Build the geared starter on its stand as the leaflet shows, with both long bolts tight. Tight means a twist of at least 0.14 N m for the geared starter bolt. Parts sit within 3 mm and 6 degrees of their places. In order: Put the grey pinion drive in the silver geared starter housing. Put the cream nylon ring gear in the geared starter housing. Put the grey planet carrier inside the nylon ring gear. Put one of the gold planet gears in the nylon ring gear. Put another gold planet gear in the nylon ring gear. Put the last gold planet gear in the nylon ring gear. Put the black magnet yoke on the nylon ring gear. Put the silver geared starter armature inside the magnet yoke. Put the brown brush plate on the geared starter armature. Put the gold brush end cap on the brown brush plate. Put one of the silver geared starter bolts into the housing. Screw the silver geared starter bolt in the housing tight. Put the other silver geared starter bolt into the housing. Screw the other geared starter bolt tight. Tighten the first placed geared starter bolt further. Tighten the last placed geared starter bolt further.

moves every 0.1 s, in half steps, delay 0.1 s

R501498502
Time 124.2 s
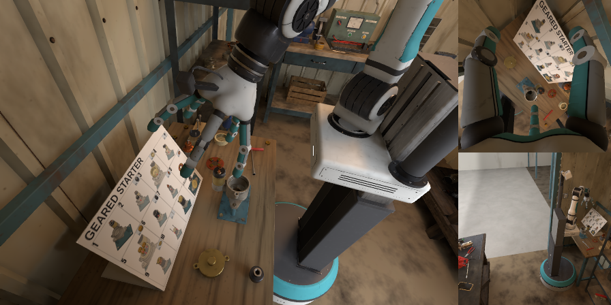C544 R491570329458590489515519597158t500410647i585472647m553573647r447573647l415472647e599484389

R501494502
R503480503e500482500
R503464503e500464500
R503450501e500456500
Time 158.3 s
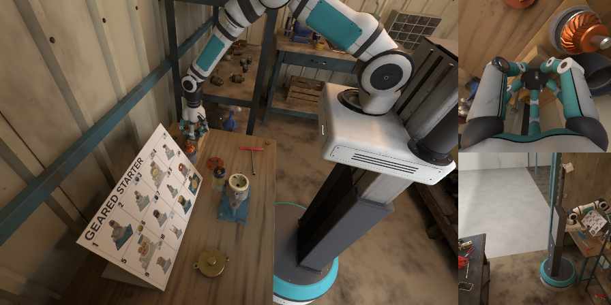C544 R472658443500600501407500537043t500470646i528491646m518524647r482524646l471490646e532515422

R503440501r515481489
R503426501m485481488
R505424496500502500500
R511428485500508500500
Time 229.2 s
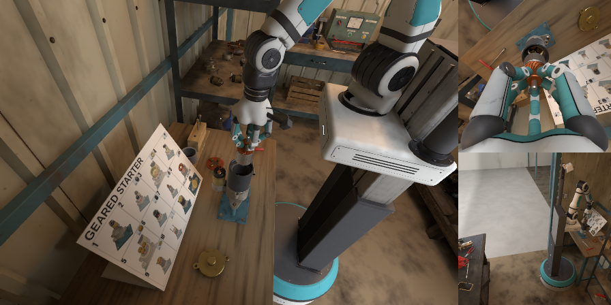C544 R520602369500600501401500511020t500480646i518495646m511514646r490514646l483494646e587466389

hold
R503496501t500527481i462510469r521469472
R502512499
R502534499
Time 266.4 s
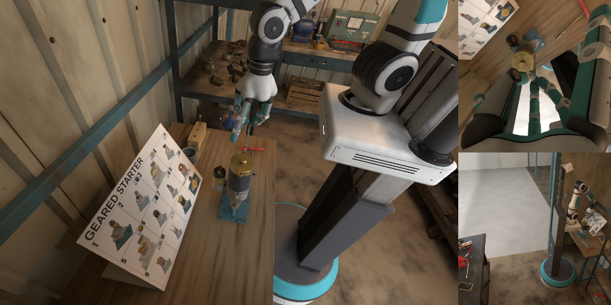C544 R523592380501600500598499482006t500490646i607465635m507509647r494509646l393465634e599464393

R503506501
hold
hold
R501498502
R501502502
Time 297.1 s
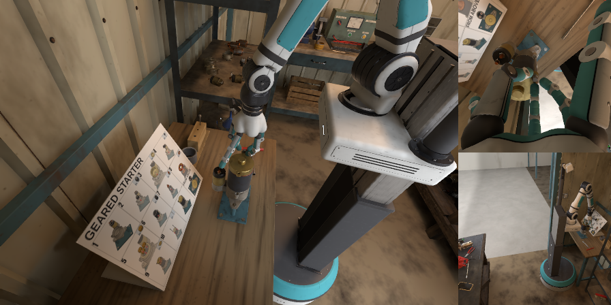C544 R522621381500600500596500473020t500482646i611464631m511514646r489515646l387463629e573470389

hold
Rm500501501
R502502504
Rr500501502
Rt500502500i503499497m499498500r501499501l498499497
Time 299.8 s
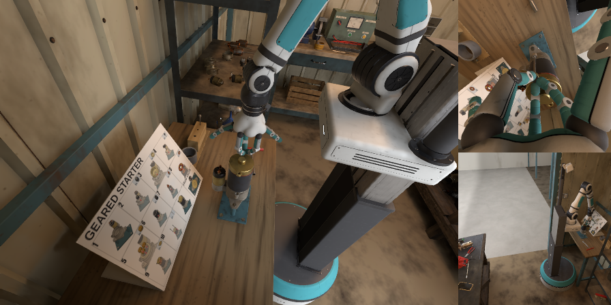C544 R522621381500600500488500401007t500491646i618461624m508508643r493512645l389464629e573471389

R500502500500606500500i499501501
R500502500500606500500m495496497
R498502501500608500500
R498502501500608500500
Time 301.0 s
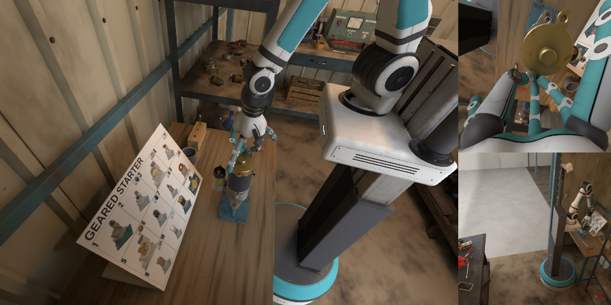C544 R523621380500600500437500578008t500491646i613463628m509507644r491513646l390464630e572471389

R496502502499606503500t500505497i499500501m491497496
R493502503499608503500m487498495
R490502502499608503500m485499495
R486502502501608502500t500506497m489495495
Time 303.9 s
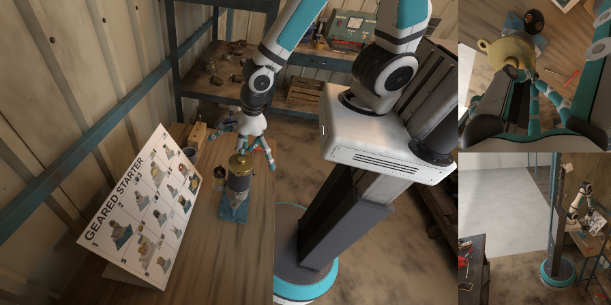C544 R522621381500600500543500590016t500484646i613463629m504512643r488516647l389464631e573470389

R503498501500396500500t500499500
R503498503500396500500
R502500504500396500500m502501501
R501500502500396500500
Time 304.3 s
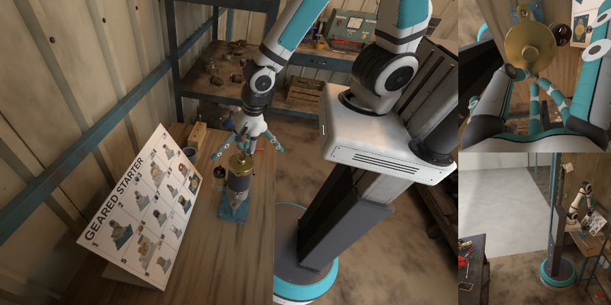C544 R522621381500600500467499594019t500482646i613463629m509514646r489515647l387463629e574470389

R503498501500396500500
R503498501500396500500
R503498501500398500500
R501498502500398500500
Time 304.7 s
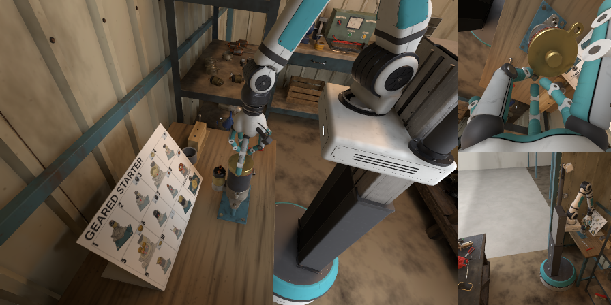C544 R522621381500600500410500543020t500482646i613463629m511514647r489515647l387463629e573470389

R503498501500396500500
R503500501500396500500
R503500501500396500500
R501498502500396500500
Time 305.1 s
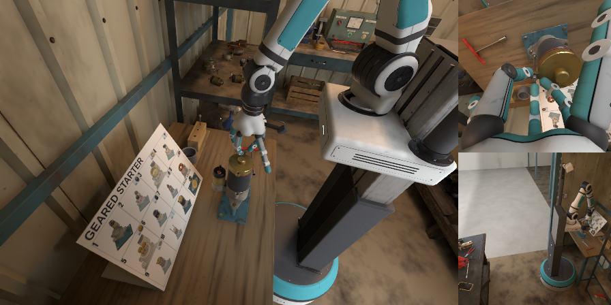C544 R522621381500600500405500468020t500482646i613463629m511514647r489515647l387463629e573470389

R501498502500396500500
R503498501500396500500
R503498501501396502500
R503498501501396502500
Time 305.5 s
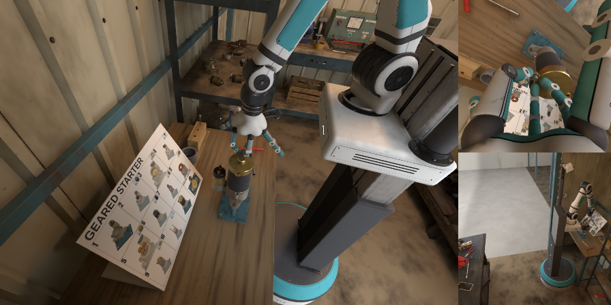C544 R522621381500600499456500410020t500482646i613463629m511514647r489515647l387463629e573470389

R503498503500396500500
R503498501500396500500
R503500501500396500500
R503500501500396500500
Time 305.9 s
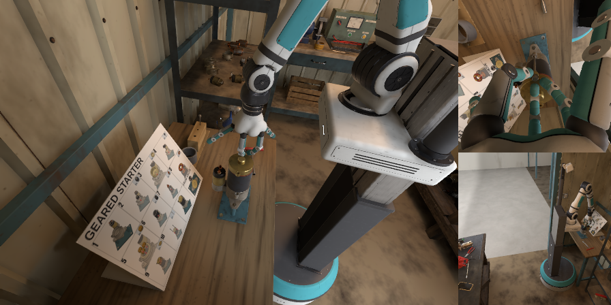C544 R522621381500600500532499405020t500482646i613463629m511514647r489515647l387463629e573470389

R501498502500396500500
R501498502501396502500
R503498501501398502500
R503500503500424500500
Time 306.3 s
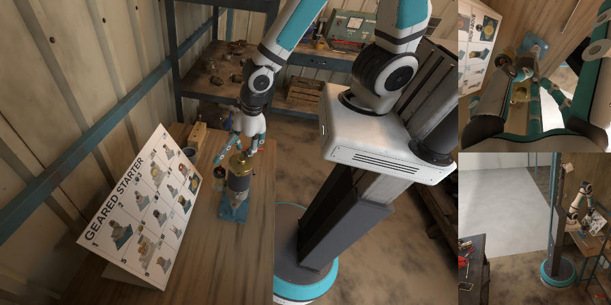C544 R522621381500600500589500455020t500482646i613463629m511514647r489515647l387463629e573470389

R503504503500466500500
R503506501500492500500
hold
hold
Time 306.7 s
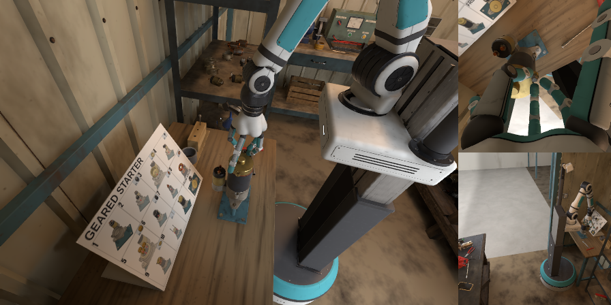C544 R522621381500600500599500489019t500482646i613463629m511514647r490514645l387463629e573471389

Rt500502500i502499497m499499500r500500501l498500498
Rt500512497i504499496m494492495l497500497
Rt500513495i502500497m493491494r504495499l498500498
Rt500514494i499500500m493491494r507491494l500500499
Rt500514493i499500501m493491493l501500501
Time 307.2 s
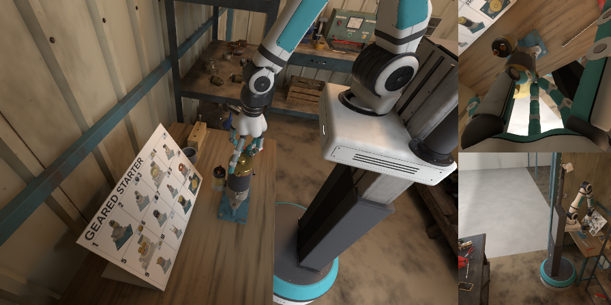C544 R522621380500600500599500489009t500489645i615463626m507510644r491512645l385463627e572471389

Ri498501501r505493494l502500501
Rt500514493l502501502
Rt500515492r505492495
Rm495491494
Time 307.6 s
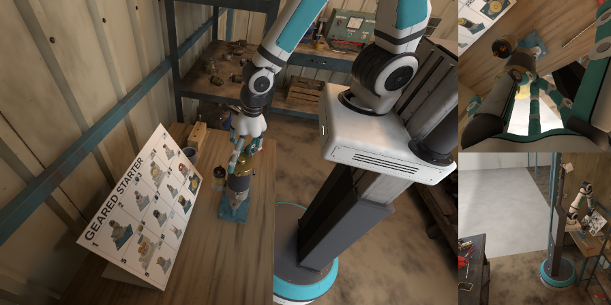C544 R522622381500600500599500489005t500491646i609465631m506509643r492510644l388464629e572471389

Rr506492494
hold
hold
hold
R504502500500508500500
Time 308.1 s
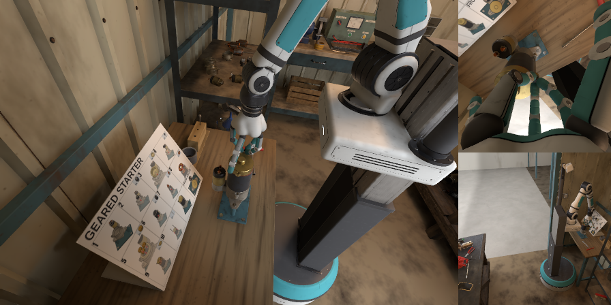C544 R522622381500600500599500489005t500492646i609465631m506509643r493511644l388464629e572471389

R504502500500544500500
R505502502498584501500
R505502502498602501500
R504502500499606498500
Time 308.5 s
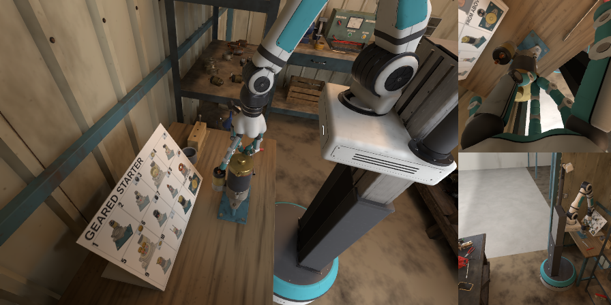C544 R522622381500600500591500459005t500492646i609465631m508508643r494511643l388464629e572471389

R504502500499606498500
R504502500500606500500
R504502500500608500500
R504502500500608500500
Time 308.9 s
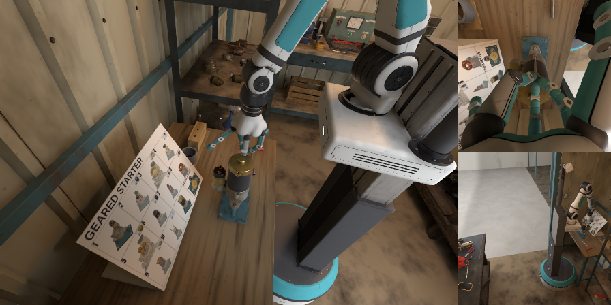C544 R522622381500600500536500407005t500492646i609465631m509508643r494509643l388464629e572471389

R504502498500606500500
R504502498500606500500
R502502499498606501500
R502502499498606501500
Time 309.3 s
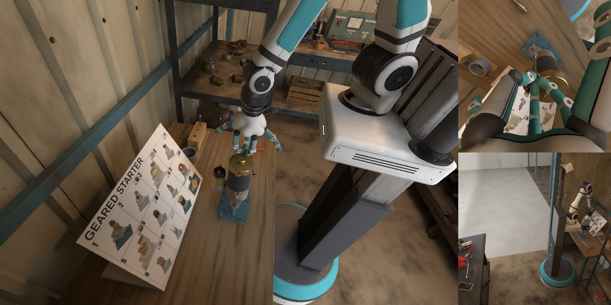C544 R522622381500600500460500409004t500491646i609465631m509508643r494508642l388464629e572471389

R502502499500606500500
R499502498500606500500
R499502498500606500500
R498502501498608501500
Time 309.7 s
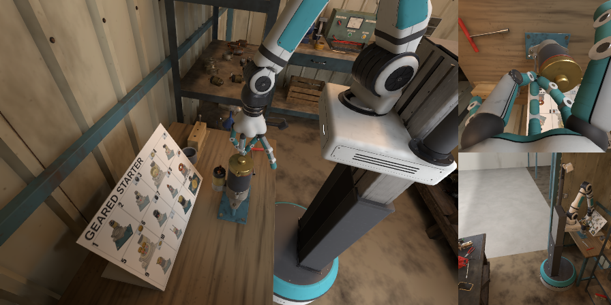C544 R523622381500600500404500472004t500492646i609465631m509508643r494508642l388464629e573471389

R498502501498608501500
R498502501500606500500
R498502501500606500500
R498502501501606502500
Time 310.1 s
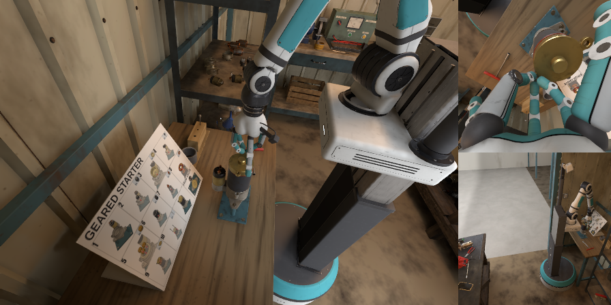C544 R523622381500600500408500540004t500492646i609465631m509507643r494508642l388464629e572471389

R499502503501606502500
R497502503498606501500
R494502502498606501500
R492502501501608502500t500511494m489496495
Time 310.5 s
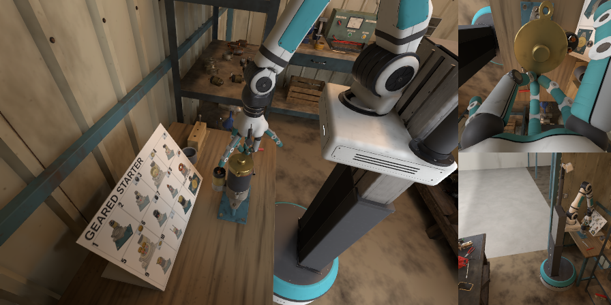C544 R523622381501600500462500593004t500492646i609465631m513506643r496506640l388464629e573471389

R490502502502608504500t500510494m485497495
R486502503500608504500t500510494m486497495r504495496
R483504505500608504500
R479504506502610504500
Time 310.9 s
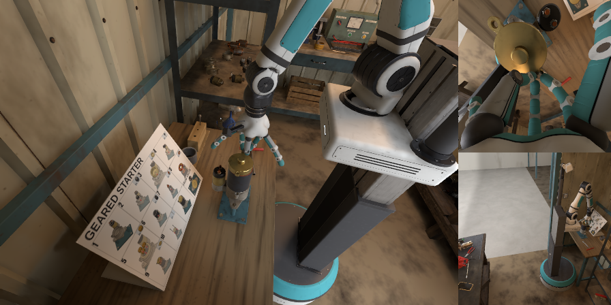C544 R525621380502600500538499593004t500492646i609465631m518505644r498504639l388464629e573471389

R479502506502608504500t500504498
R480502510500580504500
R484502513500540504500
R484502515t500503498
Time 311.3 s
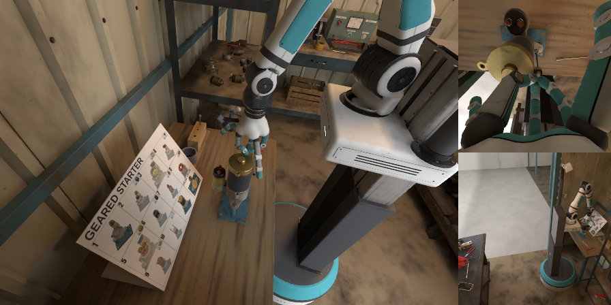C544 R524622379502600500589499546000t500495644i609465631m510507643r498505639l388464629e573471389

hold
Rt500502499
Rt500500499i503499498m497498499r501498499l500499500
R487496516t500486502i500500501m502506503r493509507
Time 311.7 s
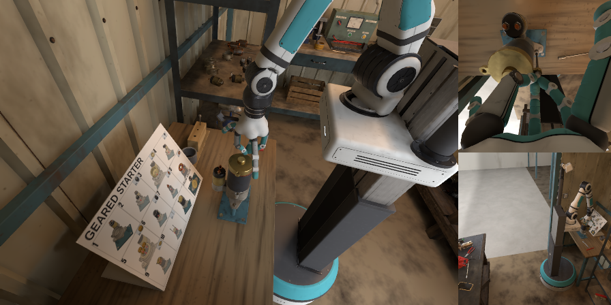C544 R524621379501600500591499542000t500494645i609465631m508508643r497505639l388464629e573471389

R491488515t500482502m505509504r491512508l499499500
R499488507t500483501i500500501
R502492499t500495500i502499499m502504501
Rt500502500i503499498r499503501
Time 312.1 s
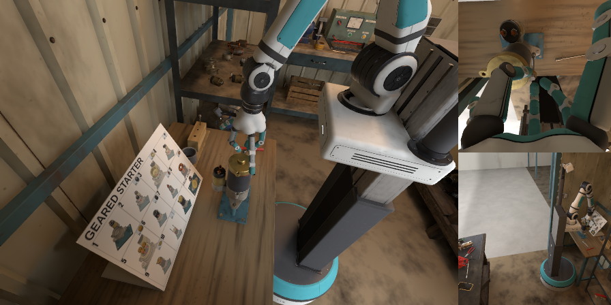C544 R522620382500600500591500541023t500477647i610465631m511515646r490514646l387463629e574470390

Rt500505500r500501500
R503498501500500500500
hold
hold
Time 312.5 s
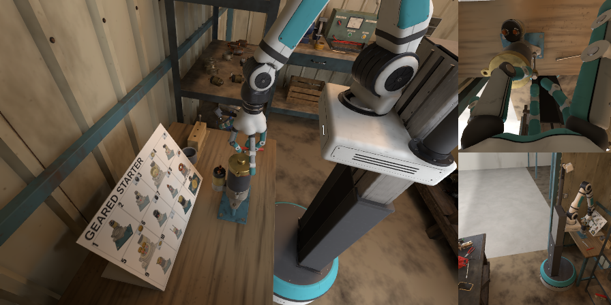C544 R522619381500600500591500541024t500480647i613464629m512516646r488516647l387463629e575470389

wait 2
R502478504499498503500
R499460509500494506500
R497462525500488515500
R491476542500480522500
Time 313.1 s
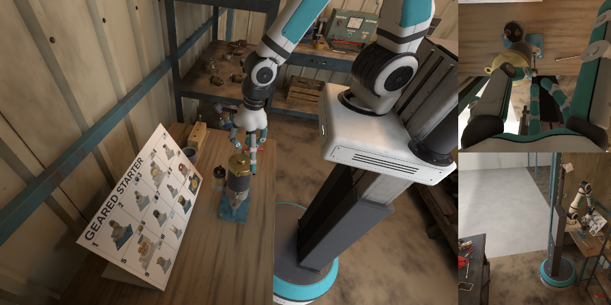C544 R522615381498600500590502543023t500480646i613464629m512516646r488516647l387463629e580468390

R485486558502472521500
R480494567506468519500
R477498570510466515500
R475498571514466514500
